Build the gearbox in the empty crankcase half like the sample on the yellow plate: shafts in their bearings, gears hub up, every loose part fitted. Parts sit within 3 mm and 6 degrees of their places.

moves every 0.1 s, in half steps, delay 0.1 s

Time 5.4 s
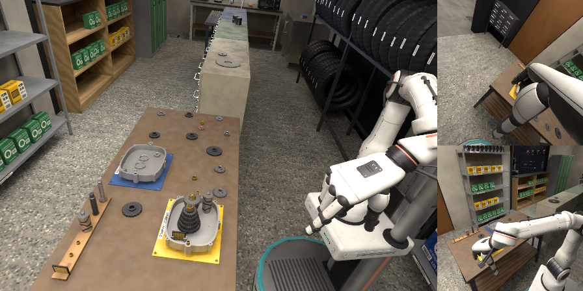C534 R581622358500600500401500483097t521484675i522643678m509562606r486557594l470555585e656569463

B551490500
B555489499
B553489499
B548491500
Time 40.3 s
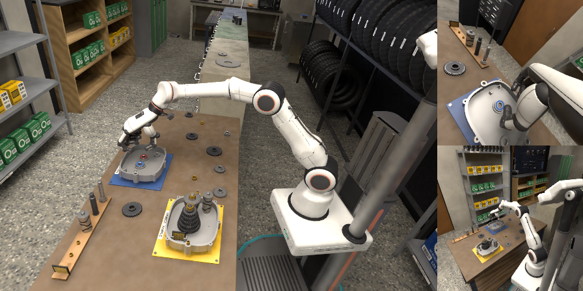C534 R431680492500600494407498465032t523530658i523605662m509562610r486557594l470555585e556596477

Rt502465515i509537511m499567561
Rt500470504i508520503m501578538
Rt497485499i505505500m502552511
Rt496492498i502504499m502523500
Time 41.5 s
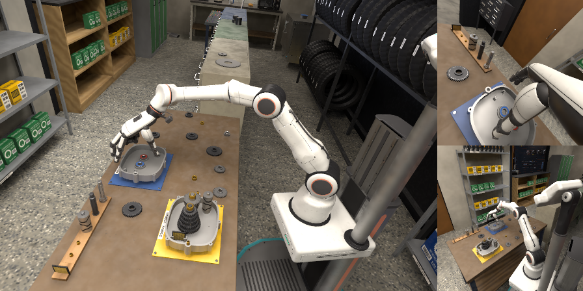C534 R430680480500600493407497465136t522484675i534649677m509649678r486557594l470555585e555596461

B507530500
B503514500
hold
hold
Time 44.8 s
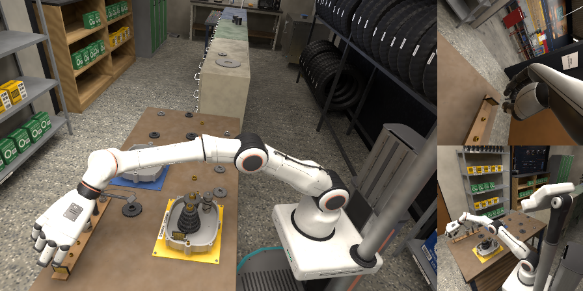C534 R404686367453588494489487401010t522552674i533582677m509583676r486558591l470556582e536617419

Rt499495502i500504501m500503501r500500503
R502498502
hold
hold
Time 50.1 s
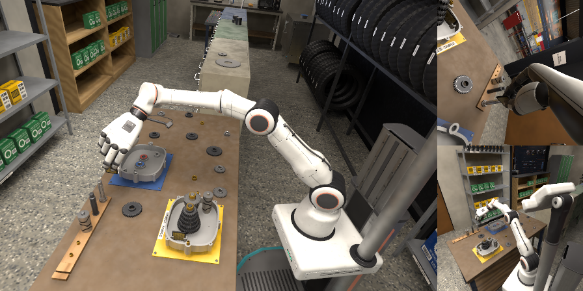C534 R420665453452587492489486402000t521557676i533576678m509577678r486561579l469560572e548604455

R519548598
R519556596
R516556584
R514554570
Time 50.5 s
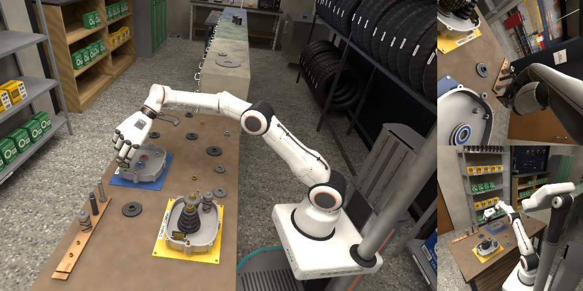C534 R424677474452587492489486402000t521557676i533576678m509577677r486561579l469560572e546612465

R508538544
R504516518
hold
hold
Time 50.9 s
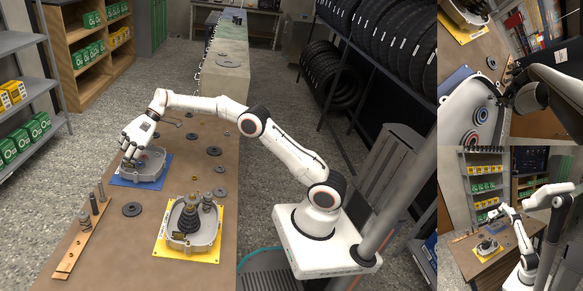C534 R425682480452587493489486402000t521557676i533576678m509577677r486561579l469560572e545616468

hold
hold
hold
R504498498
R504498496
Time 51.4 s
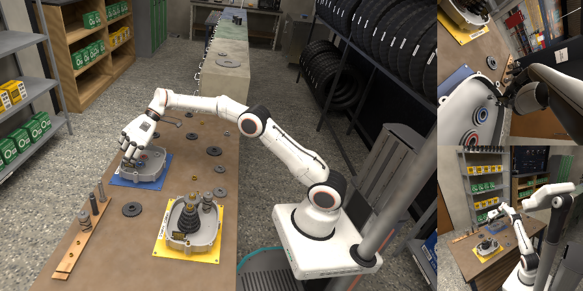C534 R425682480452588493489486402000t521557676i533576678m509577677r486561579l469560572e546615468

hold
hold
hold
R500508496504494500500
R498518494508490500500
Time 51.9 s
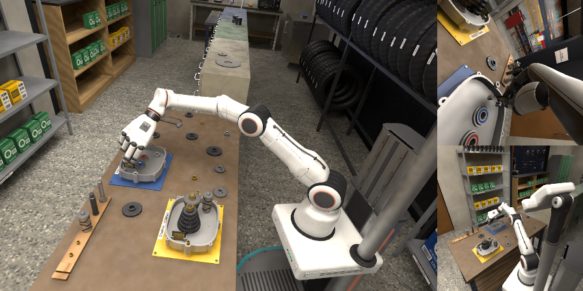C534 R425682479452588493490487401000t521557676i533576678m509577677r486561579l469560572e545616468

R498520496506492502500
R500512498
R502506500
hold
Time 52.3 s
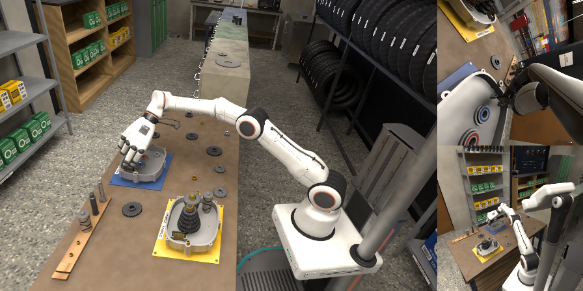C534 R425685479452587494495490401000t521557676i533576678m509577677r486561579l469560572e544618468

R502506500500500498500
hold
hold
R504502496508502502500
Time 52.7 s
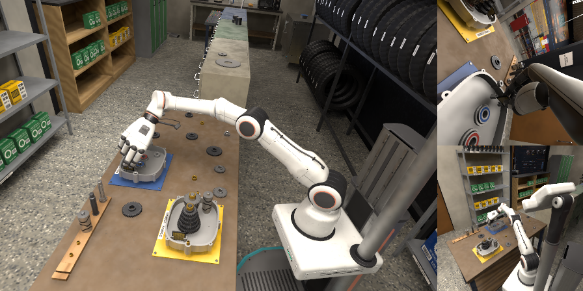C534 R425685479452587493495490401000t521557676i533576678m509577677r486561579l469560572e544618468

R506500492516502504500
R508498488518502504500
R508496490520502504500
R508498486526504508500
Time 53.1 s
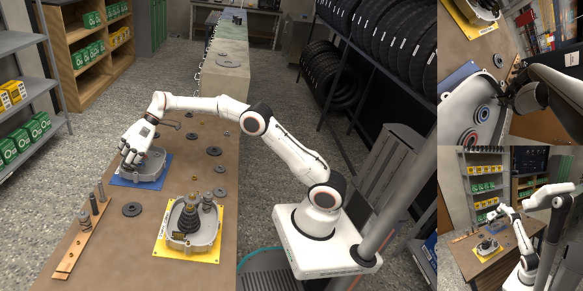C534 R425686478449586504493500400000t521557676i533576678m509577677r486561579l469560572e548608463

R508502482528506510500
R508502482520506506500
R506500488508506504500
R506498496500506500500
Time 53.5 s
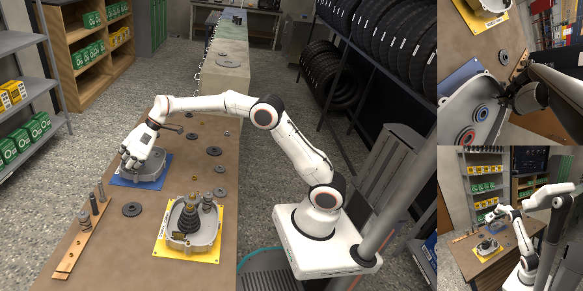C534 R426686476445581520489516402000t521557676i532576678m509577677r486561579l469560572e553598456

R506498500496504496500
R502500500496502492500
R498500500496500488500
R500502498496494490500
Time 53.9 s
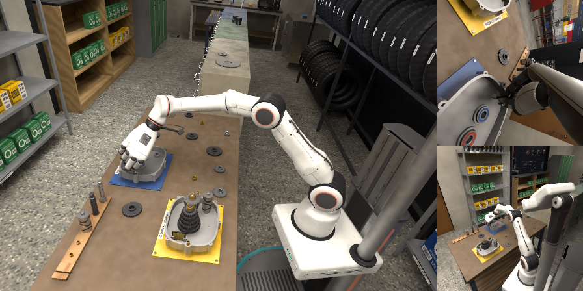C534 R426686476449583520487515402000t521557676i532576678m509577677r486561579l469560572e551600457

R502502498496490494500
R502502500496486496500
R502502500494486496500
R500502506484494496500
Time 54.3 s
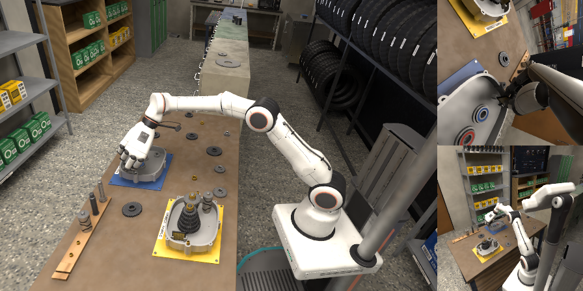C534 R426686476450586514496513401000t521557676i532576678m509576677r486561579l469560572e548606460

R500504512474504496500
R498506516468506496500
R498508516468504496500
R500510510480500498500
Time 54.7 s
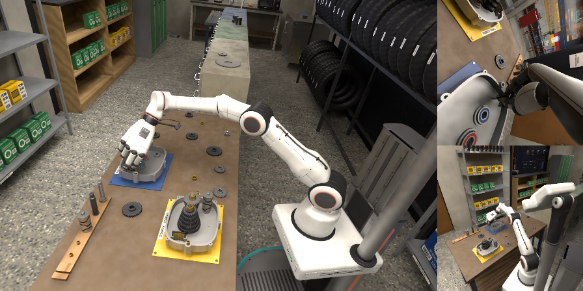C534 R426686478452588498495495400000t521557676i532576678m509577677r486561579l469560572e545616467

hold
hold
hold
R500504498
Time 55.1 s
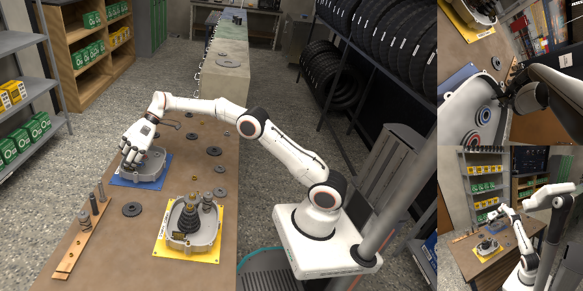C534 R426686478452587493495489401000t521557676i533576678m509577677r486561579l469560572e544618468

R500496498
R500490498
R502484500500502498500
R504480504496508498500
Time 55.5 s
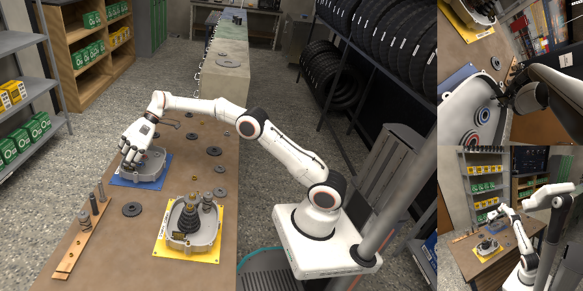C534 R425685478453588493495489401000t521557676i533576678m509577678r486561579l469560572e544618468

R504482506494512500500
R502492504496510500500
R502496500
hold
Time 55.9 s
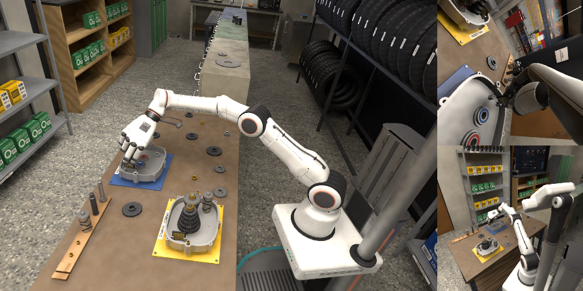C534 R425683479453588493488486402000t521557676i533576678m509577678r486561579l469560572e546615468

hold
hold
R500508498500492502500
R500516496502484502500
R500518498
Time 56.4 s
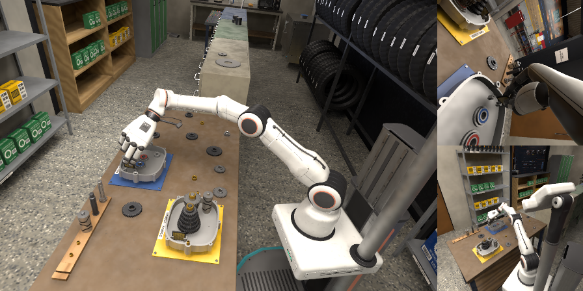C534 R425684479452587492492486401000t521557676i533576678m509577678r486561579l469560572e544619469

R500512498500496500500
hold
hold
hold
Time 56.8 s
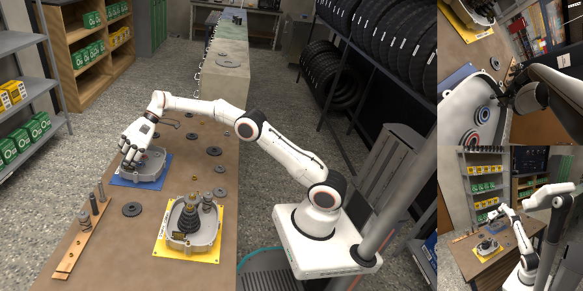C534 R425685479452587490496487401000t521557676i532576678m509577678r486561579l469560572e543621469

R504504496510502502500
R506502492518504504500
R508498488522506506500
R508496488522506506500
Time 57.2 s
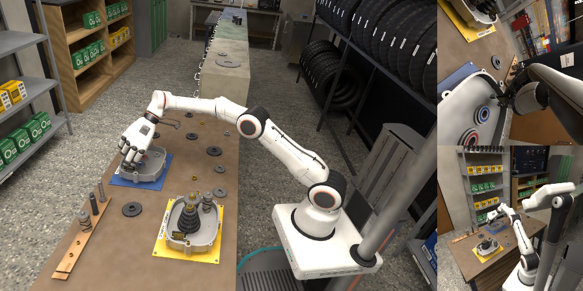C534 R425685478450587499494495400000t521557676i533576678m509577678r486561579l469560572e547611465

R508500484526506508500
R508502482530506510500
R508502484522506506500
R506502490508506504500
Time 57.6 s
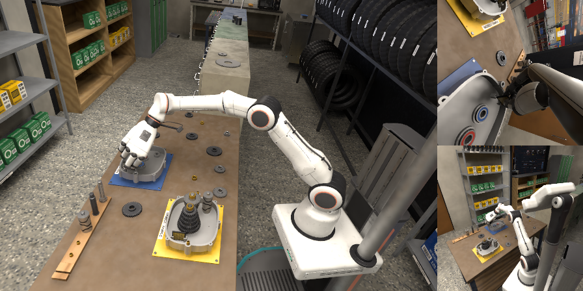C534 R426685476446582518489514402000t521557676i533576678m509577678r486561579l469560572e553599457

R504500496500504502500
R504498500496502498500
R500498500496502492500
R498500500496500488500
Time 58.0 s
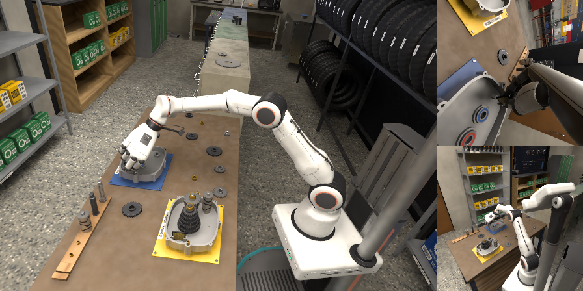C534 R426685476447583520486514402000t521557676i532576678m509577678r486561579l469560572e553599457

R498502500498496490500
R500500500498490494500
R502500500496486498500
R502500502492486498500
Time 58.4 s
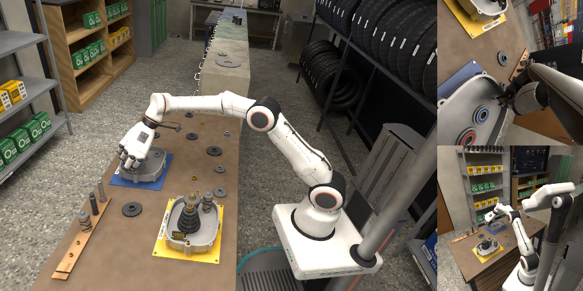C534 R426686476451586515492513401000t521557676i532576678m509577678r486561579l469560572e549605459

R500500506484494498500
R498502512476504498500
R498504516470506498500
R498506516470502498500
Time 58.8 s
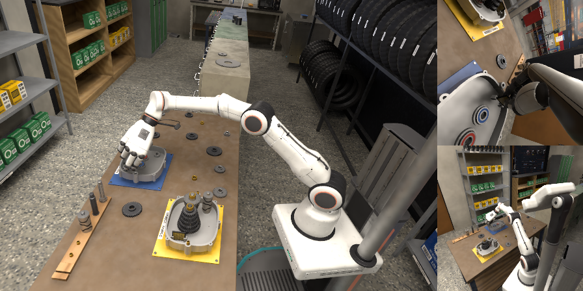C534 R426686477452588502495500400000t521557676i533576678m509577678r486561579l469560572e546613465

R500508512480500500500
R500508504
hold
hold
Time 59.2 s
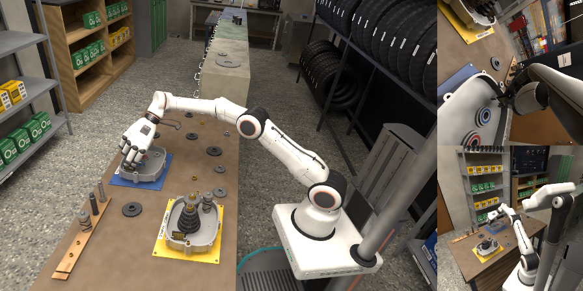C534 R426686478452587492495488401000t521557676i533576678m509577678r486561579l469560572e544618468

R500502500
R500496500
R500490500
R502482500500502500500
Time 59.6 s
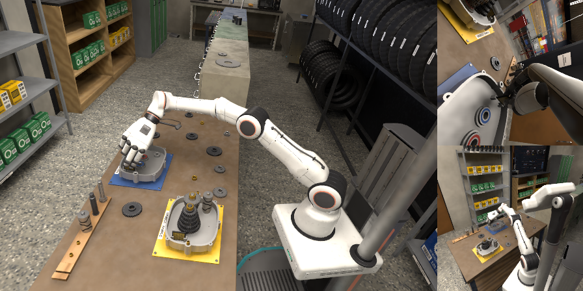C534 R425685479452587492495488401000t521557676i533576678m509577678r486561579l469560572e544618468

R502480502498508498500
R502484506496510498500
R504492504498508500500
hold
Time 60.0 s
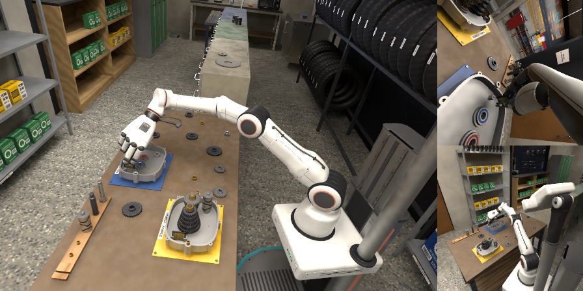C534 R425682480453588493489486402000t521557676i533576678m509577678r486561579l469560572e546615468

R502496498
hold
Rt503523491i499489496m498487493
hold
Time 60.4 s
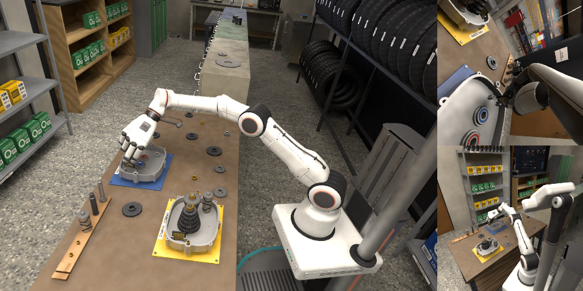C534 R425682480452588493488486402000t521557676i533576678m509577678r486561579l469560572e546615468

hold
R500508496500490498500i498490496m500488494
R496518496500484498500
R496520498500488498500
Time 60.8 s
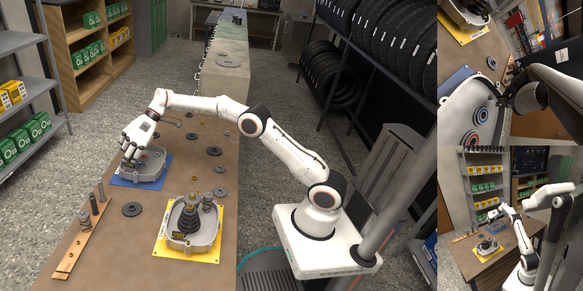C534 R425684479453588491493486401000t521557676i534576678m508577678r486561579l469560572e543621469

R502512498
hold
hold
hold
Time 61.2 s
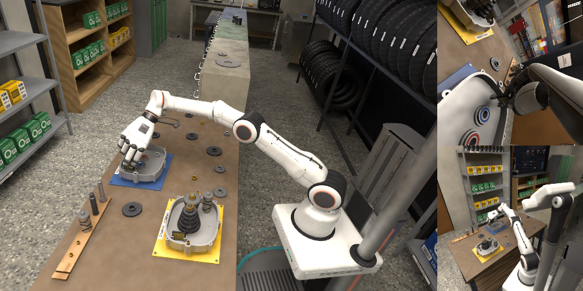C534 R425685479454588489496486401000t521557676i534576678m509577678r486561579l469560572e542623470

R504504496508502502500
R506500490516504504500
R508498488520504504500
R510496488522504506500
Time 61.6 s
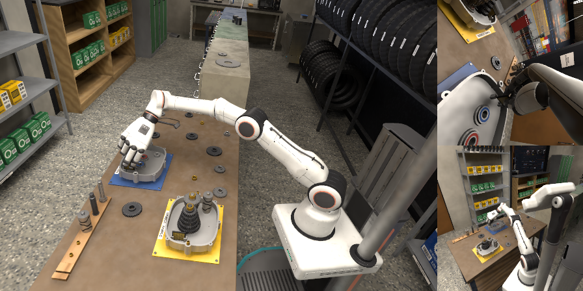C534 R425685478452588497495494400000t521557676i534576678m509577678r486561579l469560572e545614466

R508496484526504508500
R508500480530504508500
R508500482520506508500
R506498490508508504500
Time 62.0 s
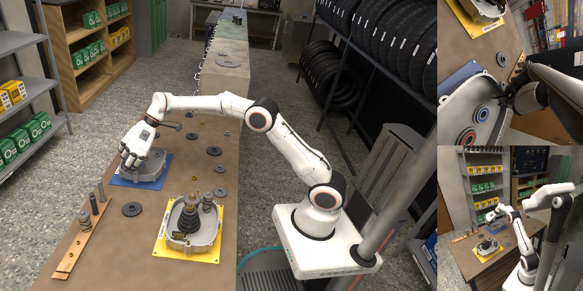C534 R426686476448584516491513401000t521557676i534576678m509577678r486561579l469560572e552601458

R506498496500506500500
R504498498496502498500
R502498500494500494500
R498500500496500488500
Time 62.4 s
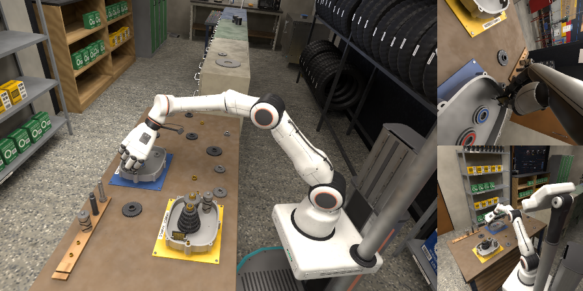C534 R426685476448584518487513402000t521557676i534576678m509577678r486561579l469560572e552600458

R498500500498496490500
R500500498498490494500
R502500500496486496500
R502500502492486496500
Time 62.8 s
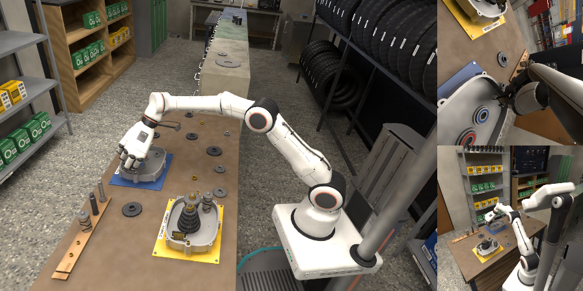C534 R426686476453587514494512401000t521557676i534576678m509577678r486561579l469560572e547607460

R500500506484494498500
R500502512474504498500
R500502516468506498500
R500502516470504498500t504523491i497490496m499487493
